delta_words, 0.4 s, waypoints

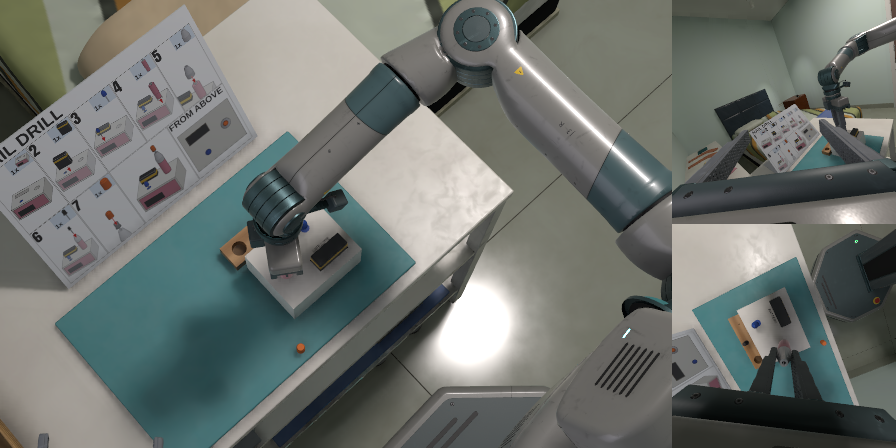R -70 1564 471, 0 100 1, 16 1 -99, 26. L -284 1333 155, -1 7 100, 98 21 0, 128. Camera 1721, 1 95 32, 100 -1 0

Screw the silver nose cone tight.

R right 0 cw 11 close 26 L right 0 tipaway 0
